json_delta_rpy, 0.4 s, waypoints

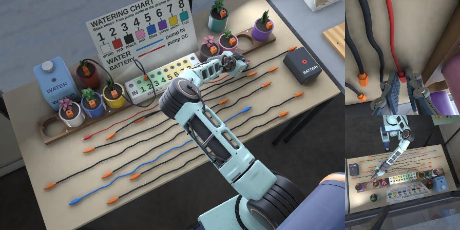R 586 -350 23, 19 -69 -70, 96 27 0, 13. Base. Camera 47 268 1200, 36 -18 -92, -45 -89 -1

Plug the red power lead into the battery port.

{"arm": {"position": {"x": -0.8, "y": -24.2, "z": 49.1}, "rotation": {"roll": 0.3, "pitch": 0.3, "yaw": -0.2}, "grip": 0.05}, "base": {"forward": -0.1, "left": 0.1, "turn_left": 0.0}}
